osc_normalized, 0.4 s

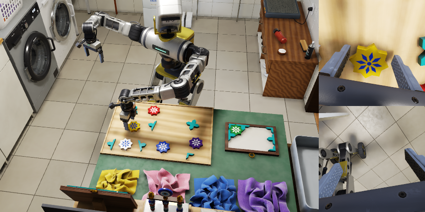R 280 -380 194, 0 0 -100, 0 -100 0, 110. L 479 37 40, 0 0 -100, -96 -29 0, 73. Base. Camera 1325 901 1413, -55 -42 -72, -58 81 -3

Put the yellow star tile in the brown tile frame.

[0.000, 0.000, 0.000, 0.000, 0.000, 0.000, -1.00, -0.001, 0.004, -0.070, 0.000, 0.000, 0.000, -0.33, 0.000, 0.000, 0.000]
